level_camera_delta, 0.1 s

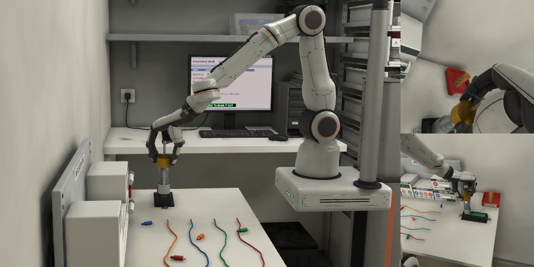R -117 413 1742, -4 99 13, -88 -10 46, 40, tips 22 38 176, 34 99 178, 9 99 177, -14 61 79, -31 59 72. Camera 1460, 0 18 98, 100 -1 0

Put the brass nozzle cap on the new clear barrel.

R499502502499500500486t504538487i497480495m499481493r499500500l501500500
